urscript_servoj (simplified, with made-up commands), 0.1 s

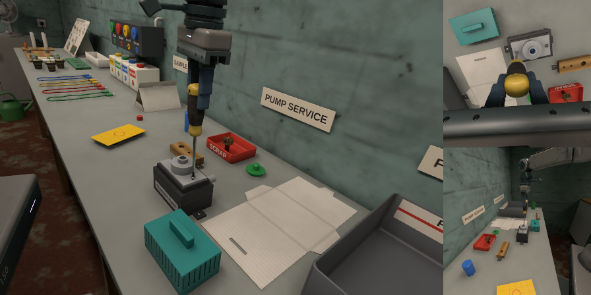R joints -18 15 -30 85 8 83 157, 534 -43 261, -1 1 -100, -19 98 2, 31. Torso joints 408. Base. Camera 403 -480 400, 35 82 -46, 93 -35 10
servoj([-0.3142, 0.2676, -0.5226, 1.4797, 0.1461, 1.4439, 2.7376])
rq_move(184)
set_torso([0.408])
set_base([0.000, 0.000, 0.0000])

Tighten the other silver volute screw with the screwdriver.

servoj([-0.3172, 0.2668, -0.5234, 1.4776, 0.1410, 1.4452, 2.7442])
rq_move(205)
